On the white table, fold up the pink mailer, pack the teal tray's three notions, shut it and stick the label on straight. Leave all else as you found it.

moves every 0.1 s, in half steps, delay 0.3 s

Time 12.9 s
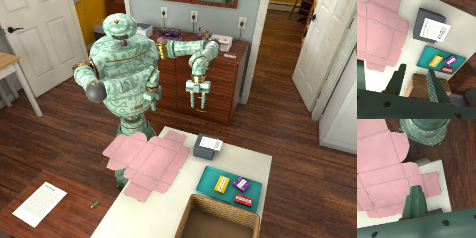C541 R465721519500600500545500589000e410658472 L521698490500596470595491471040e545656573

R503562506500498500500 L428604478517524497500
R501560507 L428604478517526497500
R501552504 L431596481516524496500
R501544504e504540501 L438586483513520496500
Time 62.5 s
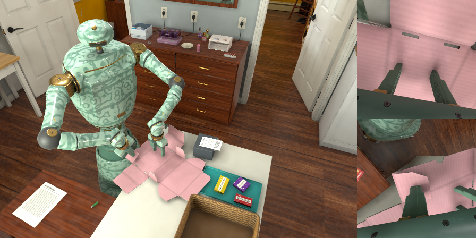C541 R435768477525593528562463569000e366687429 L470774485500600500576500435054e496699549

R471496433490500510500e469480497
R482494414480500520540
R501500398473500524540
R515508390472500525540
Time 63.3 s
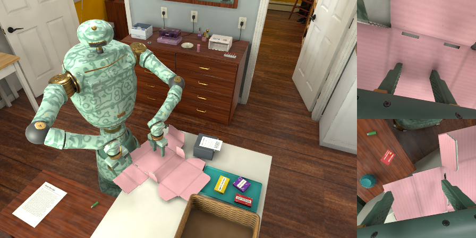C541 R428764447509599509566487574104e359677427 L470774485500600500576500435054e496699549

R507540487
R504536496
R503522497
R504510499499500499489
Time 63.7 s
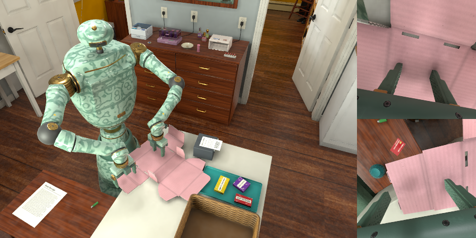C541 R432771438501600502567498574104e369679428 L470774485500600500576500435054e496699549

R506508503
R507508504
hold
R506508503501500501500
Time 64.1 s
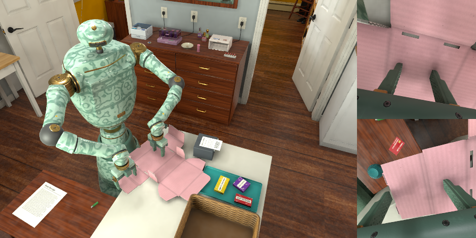C541 R432774438502600501567498575094e370681429 L470774485500600500576500435054e496699549

hold
hold
hold
hold
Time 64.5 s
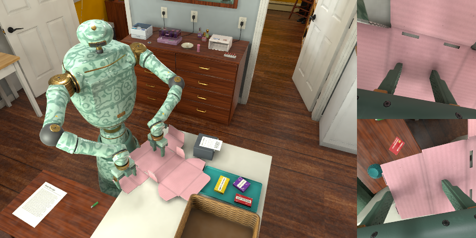C541 R432774438502600501567498575094e370682429 L470774485501600500576500435054e496699549

R507504504496500504497
R507500504491500508500
R507498504489500511500
R507498504486500514496
R508496506481500518500
R511494509479500518500e562480520
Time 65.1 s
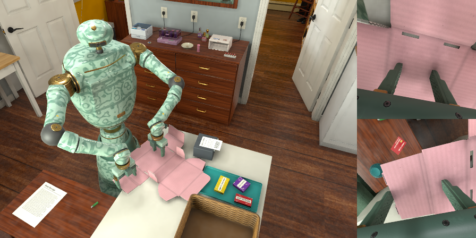C541 R432774438499600498567502575093e372681429 L470774485501600500576500435054e496699549

R515484513484500513500e552476519
R520472517
R528460526511498492500
R532456533526498480493
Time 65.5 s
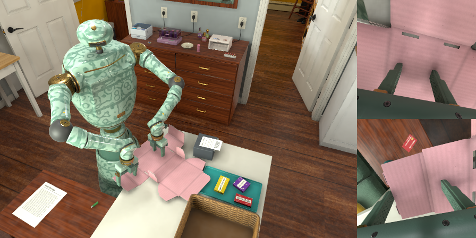C541 R432771438487598485566520573091e382677432 L470774485501600500576500435054e496699549

R536462537528500475500
R539474540526500478475
R536496537517500486500
R534522531510498493480
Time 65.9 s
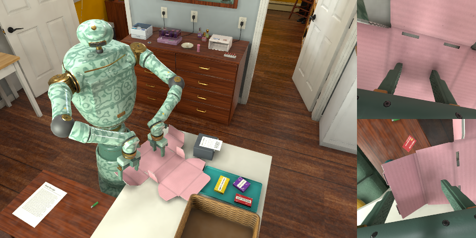C541 R436763442489599488566516573085e382672432 L470774485501600500576500435054e496699549

R527538524
R517544511503500497490
R494530486
R473506464501500499484
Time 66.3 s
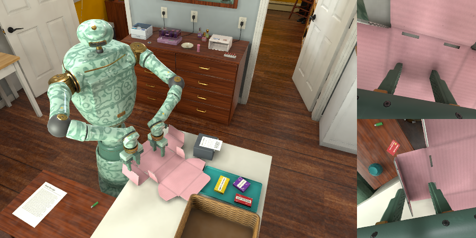C541 R443759450499600498567502574040e382672431 L470774485500600500576500435054e496699549

R459492453
R459500450
R473506464
R492506486501500501500
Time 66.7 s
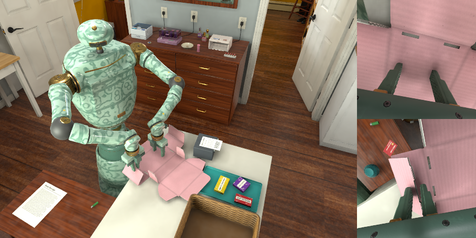C541 R442763449500600499567501574014e381675431 L470774485500600500576500435054e496699549

hold
R501502499500500500486
R503502497500500500500
hold
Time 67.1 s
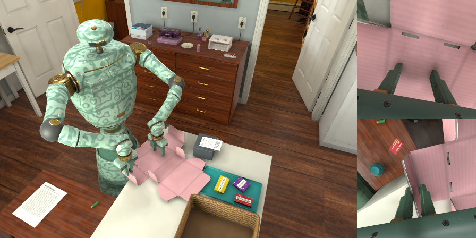C541 R436763442500600500567500574014e373675429 L470774485500600500576500435054e496699549

R504502501
R504500501
R507486504499500501500
R510470507496500504500
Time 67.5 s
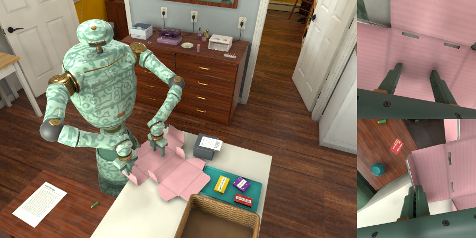C541 R436763442500600499567501575002e373675429 L470774485501600500576500435054e496699549

R515458513494500506500
R520456517494500506500
R525458523494500506500
R529464527494500506500
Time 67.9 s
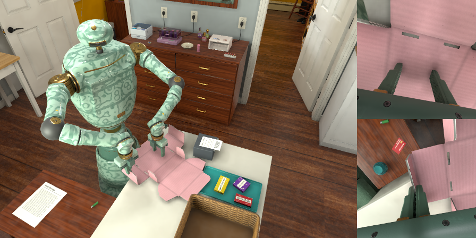C541 R436760442497600496567504574002e375672429 L470774485500600500576500435054e496699549

R531470529494500506500
R529478527496500504500
R523490517
hold
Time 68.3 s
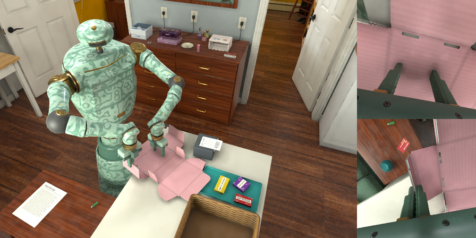C541 R440750447490599489566515574002e385664433 L470774485501600500576500435054e496699549

hold
hold
R503498494503500497540 L500528500
R500492492503500497540 L500530500
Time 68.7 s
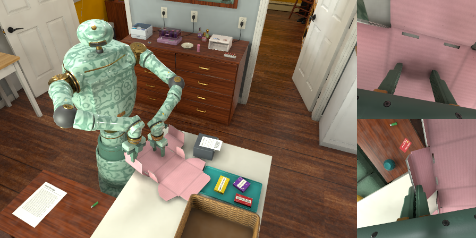C541 R443748450488598486566518573002e388662435 L470774485501600500576500435054e496699549

R503480497503500497540
R506476509503500497497
R490484532503500489497
R470498555502500479497
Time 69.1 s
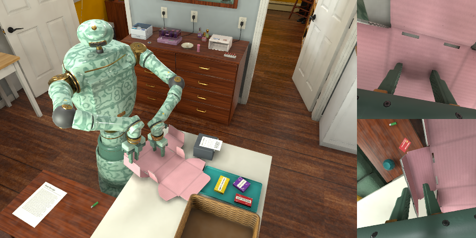C541 R442747449489599487566517574041e387662434 L470774485500600500576500435054e496699549

R454512570500498469497
R450522577496498465500
R456534566486498463497
R467544549478498466500
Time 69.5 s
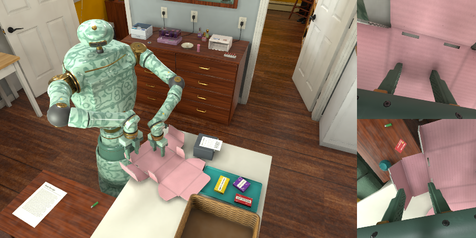C541 R440743456497599488567511574042e382659433 L470774485500600500576500435054e496699549

R480548534479498470497
R488550525483498477500e521580502
R494556514490500487497e497600497
R499560504e479602498
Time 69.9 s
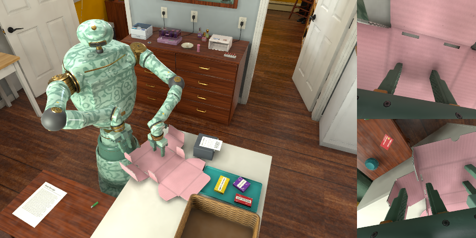C541 R430750470523595478567501574036e379664431 L470774485500600500576500435054e496699549

R501556496500500500497e473582501
R501548496500500500500
R501528496500500500497
hold
